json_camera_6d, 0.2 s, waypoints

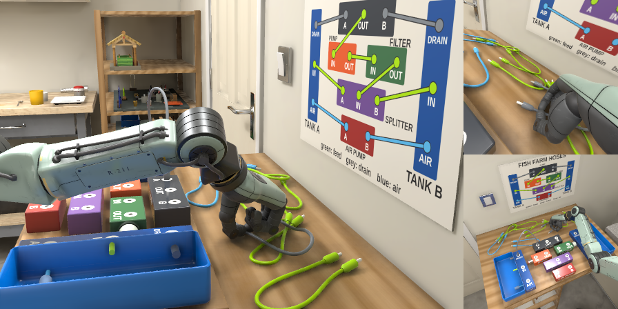R 26 146 908, -12 87 49, 86 -16 48, 0, tips 23 46 130, 25 63 131, 8 52 81, -13 49 73. Base. Camera 371, 0 -97 -25
{"arm": {"position": [0.026, 0.146, 0.908], "rotation": [-0.494, -0.475, 0.729, 0.862, -0.156, 0.482], "gripper": 0.000, "thumb": [0.023, 0.046, 0.130], "index": [0.025, 0.063, 0.131], "middle": [0.008, 0.052, 0.081], "ring": [-0.013, 0.049, 0.073]}, "base": [0.000, 0.000, 0.000]}

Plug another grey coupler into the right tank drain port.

{"arm": {"position": [0.025, 0.144, 0.907], "rotation": [-0.494, -0.475, 0.729, 0.862, -0.156, 0.482], "gripper": 0.000, "thumb": [0.026, 0.072, 0.113], "index": [0.031, 0.040, 0.113], "middle": [0.008, 0.052, 0.078], "ring": [-0.013, 0.050, 0.070]}, "base": [0.000, 0.000, 0.000]}
